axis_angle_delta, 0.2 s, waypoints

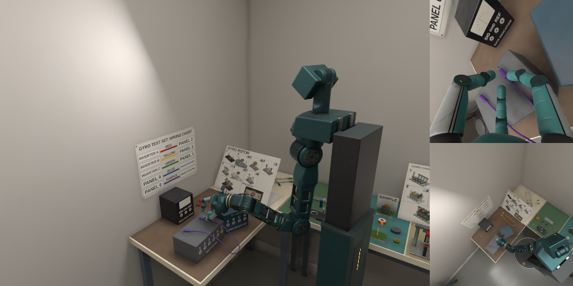R 427 270 140, 69 22 -68, -65 -21 -73, 26, tips 0 -21 153, 18 10 152, -18 11 152. Base. Camera -456 961 867, 72 -62 -31, -67 -75 -4

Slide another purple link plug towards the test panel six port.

position: 2.0 0.8 -1.3; rotation: 0.82 0.37 -0.43 0.5; gripper: 2.6; thumb: 0.0 0.0 0.0; index: 0.0 0.0 0.0; middle: 0.0 0.0 0.0
base: 0.0 0.0 0.0
